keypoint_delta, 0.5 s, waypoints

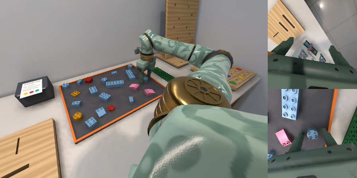R 66 363 539, 0 100 1, 68 -1 74, 58. L -347 153 -94, 0 100 1, -29 0 -96, 110. Base. Head -73 39. Camera 389, 0 64 77, 100 0 0

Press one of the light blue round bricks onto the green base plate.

R500501500526500530472500471 L500500500 B500500500
